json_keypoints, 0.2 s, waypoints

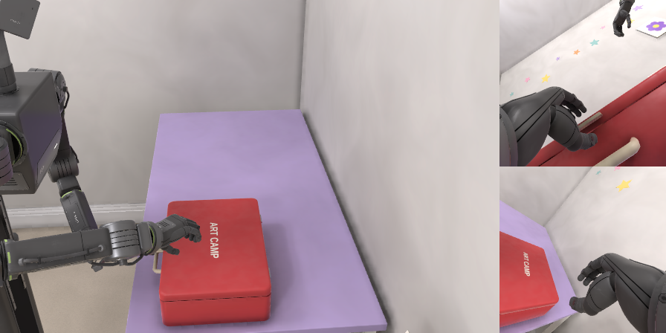R 477 -281 377, 29 34 -90, 59 68 44, 29, tips 12 19 104, 18 60 105, 3 61 105, -11 61 102, -23 62 92. L 352 44 108, 93 -17 -32, -32 -1 -95, 40, tips 12 -13 104, 17 -66 105, 3 -66 105, -11 -66 102, -23 -68 92. Base. Camera 585 -1179 1097, 4 86 -51, 100 -4 0
{"right": {"points": [442.8, -321.0, 484.7, 462.7, -297.3, 366.2, 491.8, -264.1, 387.9], "thumb": [12.5, 18.7, 104.1], "index": [17.8, 60.4, 105.4], "middle": [3.3, 60.5, 105.0], "ring": [-10.8, 61.0, 102.1], "little": [-23.0, 62.1, 92.2]}, "left": {"points": [240.2, 63.5, 146.2, 342.7, 43.3, 79.9, 362.0, 43.8, 137.0], "thumb": [12.3, -12.9, 104.2], "index": [17.3, -65.6, 105.2], "middle": [3.3, -66.0, 105.4], "ring": [-10.9, -66.2, 102.3], "little": [-23.1, -67.6, 91.5]}, "base": [0.0, 0.0, 0.000]}

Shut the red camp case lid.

{"right": {"points": [442.7, -321.0, 484.6, 462.6, -297.4, 366.1, 491.8, -264.1, 387.9], "thumb": [12.7, 19.0, 104.1], "index": [17.8, 60.5, 105.4], "middle": [3.3, 60.1, 105.0], "ring": [-10.7, 60.7, 102.0], "little": [-23.0, 61.5, 92.2]}, "left": {"points": [242.6, 63.8, 145.8, 345.0, 43.6, 79.4, 364.4, 44.1, 136.6], "thumb": [12.3, -12.9, 104.0], "index": [17.1, -65.9, 105.2], "middle": [3.4, -66.0, 105.0], "ring": [-11.0, -65.8, 102.4], "little": [-23.1, -67.6, 91.3]}, "base": [0.0, 0.1, 0.000]}
